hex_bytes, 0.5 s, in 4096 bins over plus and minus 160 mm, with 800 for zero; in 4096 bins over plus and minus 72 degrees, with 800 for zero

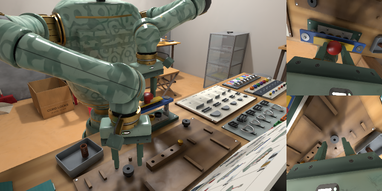R -46 341 339, -1 100 1, -99 -1 -11, 46. L 8 272 577, 0 100 0, -80 0 -60, 42. Base. Camera 1199, -1 43 90, 100 2 0

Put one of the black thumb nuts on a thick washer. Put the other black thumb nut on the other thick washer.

8008008008008008009537FA801831800800800737800800800
